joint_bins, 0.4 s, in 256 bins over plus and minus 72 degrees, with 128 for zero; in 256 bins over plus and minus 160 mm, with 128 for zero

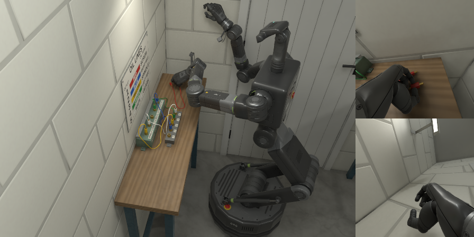R joints 42 20 2 126 3 -42 -7, 536 -299 429, 96 -27 -2, 10 30 95, 12, tips 17 28 106, 17 66 108, 6 44 74, -10 40 66, -22 40 60. L joints 80 -3 -89 68 37 -82 123, 594 -101 11, 22 -32 -92, -77 -63 4, 0, tips 17 -36 105, 19 -58 106, 6 -43 66, -9 -40 58, -21 -40 53. Torso joints 283. Base. Camera -193 1398 1296, 34 -64 -69, -88 -47 0

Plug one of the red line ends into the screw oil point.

128 128 128 128 128 128 128 32 128 128 128 128 128 128 128 128 128 128 128 128 128 128 128 129 128 130 129 129 126 127 0 127 139 136 126 119 135 128 127 125 127 127 127 128 127 126 128 128 128 128
